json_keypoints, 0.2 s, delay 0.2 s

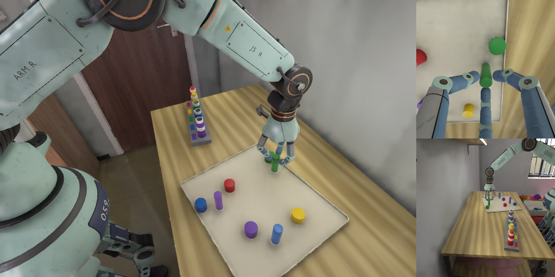R 607 -29 80, 0 0 -100, 94 -35 0, 26, tips 0 -20 146, 19 11 146, -18 11 147. Base. Camera 328 -394 551, 16 74 -66, 95 -30 -11
{"arm": {"points": [607.3, -29.0, 200.2, 585.4, -20.9, 80.2, 628.6, -36.9, 80.1], "thumb": [0.0, -19.8, 146.4], "index": [19.1, 10.8, 146.0], "middle": [-18.3, 10.9, 146.5]}, "base": [0.0, 0.0, 0.000]}

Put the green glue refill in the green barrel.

{"arm": {"points": [607.0, -29.0, 195.6, 595.8, -24.8, 75.6, 617.9, -33.0, 75.6], "thumb": [0.0, -13.6, 146.5], "index": [14.1, 7.8, 146.1], "middle": [-13.4, 7.6, 146.5]}, "base": [0.1, 0.1, 0.000]}
